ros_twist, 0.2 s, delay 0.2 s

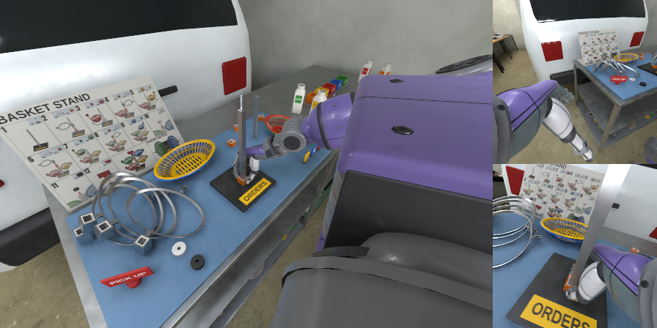R 343 -430 825, 10 32 -94, 96 -27 1, 22, tips 15 27 124, 24 64 125, 6 64 125, -11 43 55. L 314 331 950, -17 -47 -87, -94 35 0, 96, tips 15 12 123, 21 -106 124, 4 -106 125, -13 -107 122. Base. Head -62 44. Camera 138 -72 1275, 34 -64 -69, -88 -48 0

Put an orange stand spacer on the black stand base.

right_twist: {linear: {x: 0.000, y: 0.000, z: 0.000}, angular: {x: 0.00, y: 0.00, z: 0.00}}
right_gripper: {position: 0.029}
right_thumb: {thumb_x: -0.001, thumb_y: -0.010, thumb_z: 0.000}
right_index: {index_x: 0.001, index_y: 0.011, index_z: 0.000}
right_middle: {middle_x: 0.000, middle_y: 0.011, middle_z: -0.001}
right_ring: {ring_x: 0.000, ring_y: 0.000, ring_z: 0.000}
left_twist: {linear: {x: 0.000, y: 0.000, z: 0.000}, angular: {x: 0.00, y: 0.00, z: 0.00}}
left_gripper: {position: 0.096}
left_thumb: {thumb_x: 0.000, thumb_y: 0.000, thumb_z: 0.000}
left_index: {index_x: 0.000, index_y: 0.000, index_z: 0.000}
left_middle: {middle_x: 0.000, middle_y: 0.000, middle_z: 0.000}
left_ring: {ring_x: 0.000, ring_y: 0.000, ring_z: 0.000}
cmd_vel: {linear: {x: 0.000, y: 0.000}, angular: {z: 0.00}}
head: {pan: 0.00, tilt: 0.00}
